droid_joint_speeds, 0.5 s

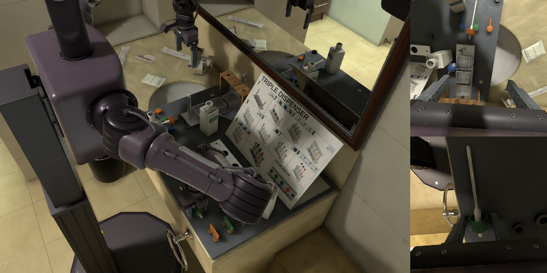R joints 77 60 -126 127 -55 -33 -120, 252 -229 31, 0 -3 -100, 100 0 0, 46. L joints 128 46 -127 105 -75 23 144, 479 251 297, 0 0 -100, 0 100 0, 110. Torso joints 788. Base. Camera -50 -778 1080, 35 58 -73, 86 -51 1

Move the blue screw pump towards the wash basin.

[0.32, 0.21, 0.14, 0.25, -0.40, 0.17, 0.15, 0.58, -0.30, -0.39, -0.03, -0.39, 0.18, 0.14, -0.24, 0.39, -0.002, 0.000, 0.000, 0.000]
